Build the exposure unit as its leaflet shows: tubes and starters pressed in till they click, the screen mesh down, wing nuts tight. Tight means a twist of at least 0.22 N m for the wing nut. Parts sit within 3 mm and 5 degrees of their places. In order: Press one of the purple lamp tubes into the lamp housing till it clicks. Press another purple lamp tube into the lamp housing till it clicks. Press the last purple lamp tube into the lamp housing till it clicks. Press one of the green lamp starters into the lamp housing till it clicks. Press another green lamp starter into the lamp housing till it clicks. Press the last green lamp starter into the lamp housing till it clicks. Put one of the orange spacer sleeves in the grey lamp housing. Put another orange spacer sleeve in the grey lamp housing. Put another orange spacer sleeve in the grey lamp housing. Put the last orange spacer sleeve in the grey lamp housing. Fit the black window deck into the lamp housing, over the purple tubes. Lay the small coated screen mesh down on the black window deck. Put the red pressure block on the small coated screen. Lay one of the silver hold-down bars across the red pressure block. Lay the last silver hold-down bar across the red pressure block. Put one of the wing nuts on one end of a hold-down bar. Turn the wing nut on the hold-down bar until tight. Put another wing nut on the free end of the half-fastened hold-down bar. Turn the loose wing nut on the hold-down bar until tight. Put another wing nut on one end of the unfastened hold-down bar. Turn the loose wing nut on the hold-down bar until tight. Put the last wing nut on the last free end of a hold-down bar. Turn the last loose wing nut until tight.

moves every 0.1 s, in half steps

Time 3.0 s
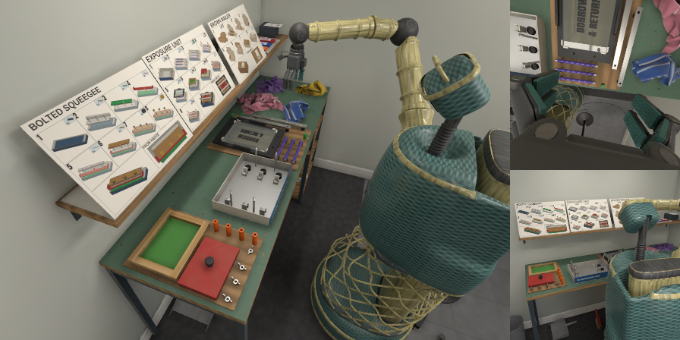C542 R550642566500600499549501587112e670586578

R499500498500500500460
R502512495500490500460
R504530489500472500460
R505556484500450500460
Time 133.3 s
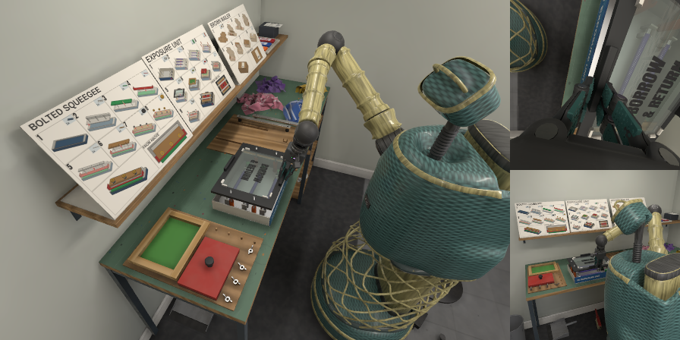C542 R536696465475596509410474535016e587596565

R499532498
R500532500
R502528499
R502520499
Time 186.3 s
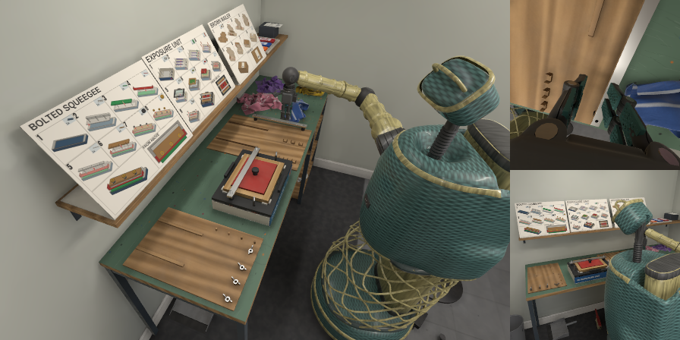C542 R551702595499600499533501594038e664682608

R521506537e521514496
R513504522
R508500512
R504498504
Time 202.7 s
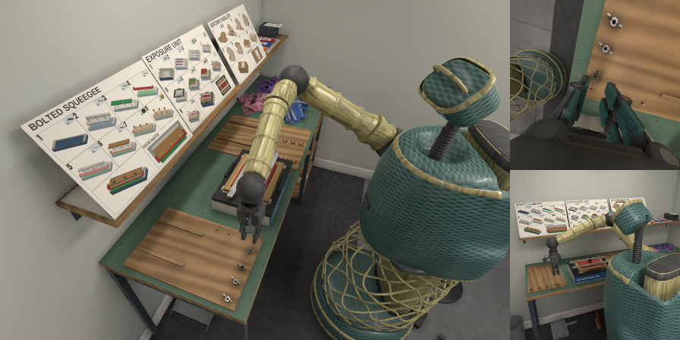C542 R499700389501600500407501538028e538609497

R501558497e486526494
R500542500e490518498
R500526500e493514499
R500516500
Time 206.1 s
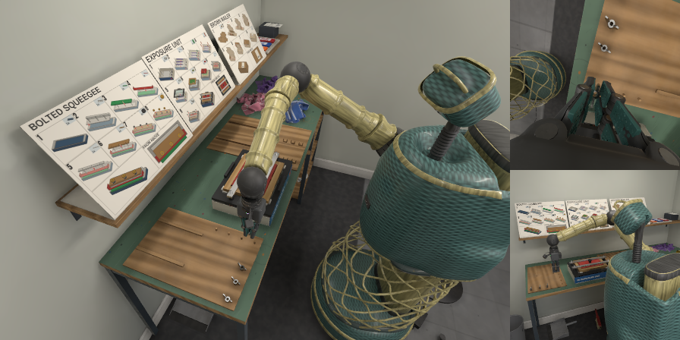C542 R500690392500600500408500538012e541604501

R503446579e531478572
R505470596e531490585
R504488603e531498590
R504496603502498499500e533504589
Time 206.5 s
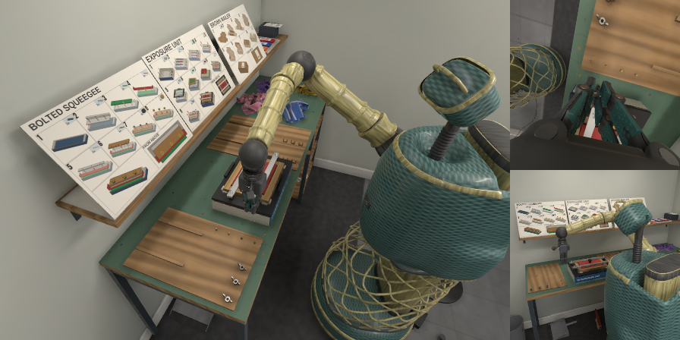C542 R500682408500600499408500538012e549601519

R506500602e535508588
R507500604e537510589
R505500605e541510587
R505500605e544512583
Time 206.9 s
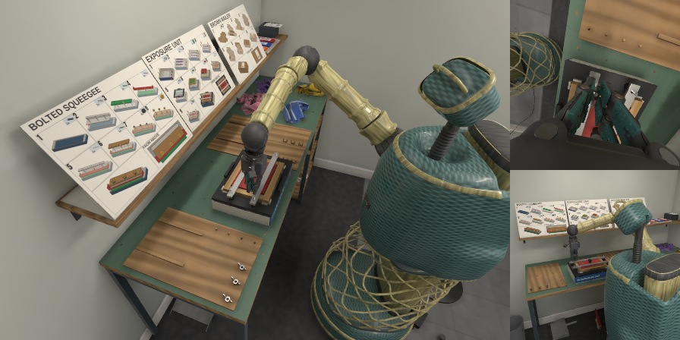C542 R502681434500600499407500537012e557603539

R505500605e547516581
R505500605e548518579
R504500603e551518575
R506500602502498499500e552522573
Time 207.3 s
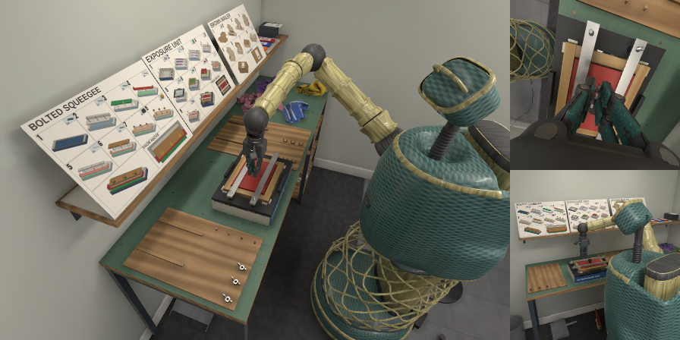C542 R503682458500600499407500537012e568607557

R506500602e555524571
R505498605e556524568
R505498605e557526565
R504500603e557528561
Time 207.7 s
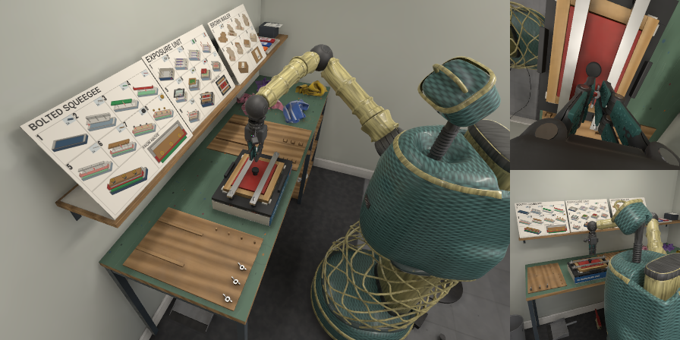C542 R504681481500600499407500536012e581613573

R504500603e557530556
R505500600e557530552
R506502589e547528541
R504506572502498499500
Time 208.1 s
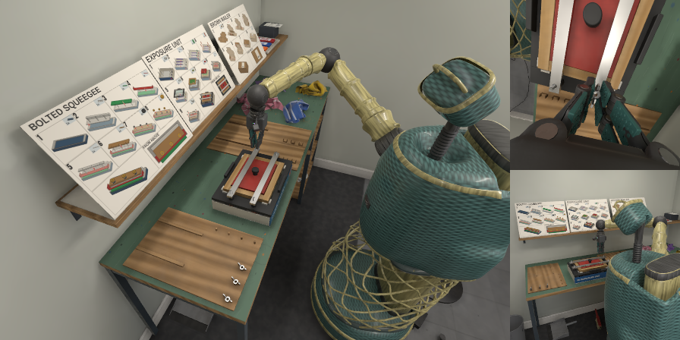C542 R506682501500600499407501536012e593620585

R501514547
R501520524
R500520509
R499516503
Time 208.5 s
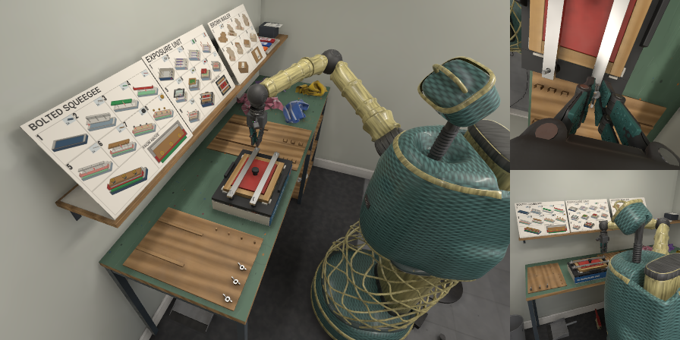C542 R506686510501600500406501535012e597623588

R500510500
R500506500
hold
R501502497
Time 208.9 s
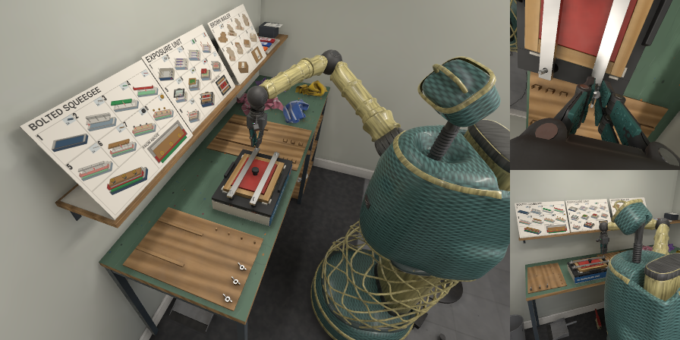C542 R506688510501600500406501535012e597624588

R501500497
hold
hold
hold
R500508500498500501500
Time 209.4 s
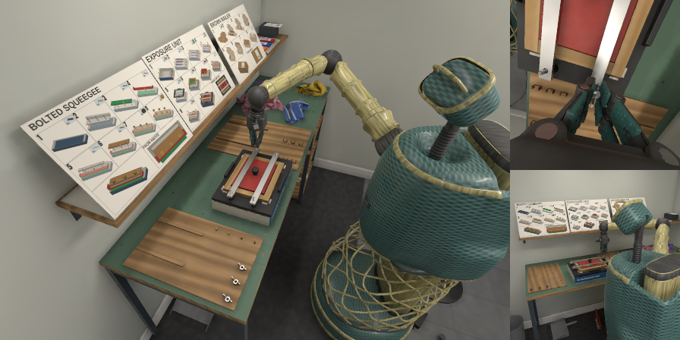C542 R506688510501600500406501535012e597624588

R502516499499500503500
R502518499
R501516497
R501518497
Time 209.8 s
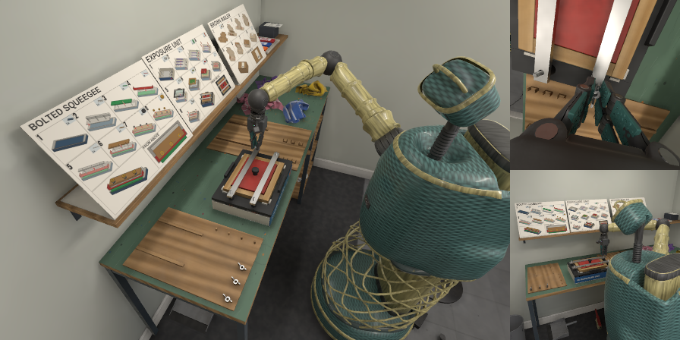C542 R506691510500600499406500535012e597625589

R500518500500506500500e497512504
R500512500500534500500e499506503
R500504500500562500500e502494499
R500504500500576500500
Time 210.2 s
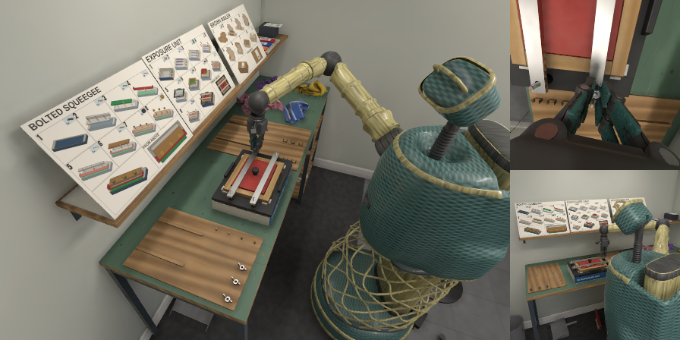C542 R506694510500600499418500557012e597626589

R500504500500574500500
R500504500500546500500
hold
hold
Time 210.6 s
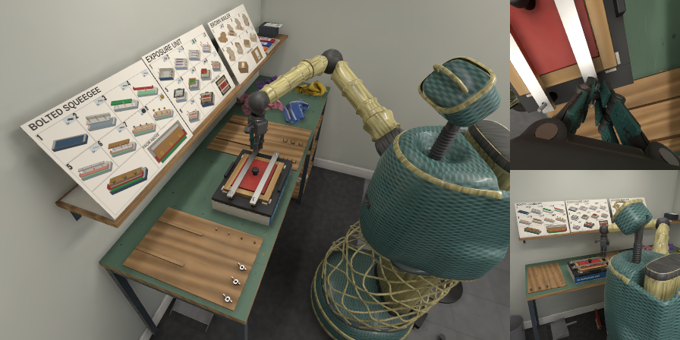C542 R506694510499600499443500582012e597623588

R500504500500500500534
hold
hold
hold
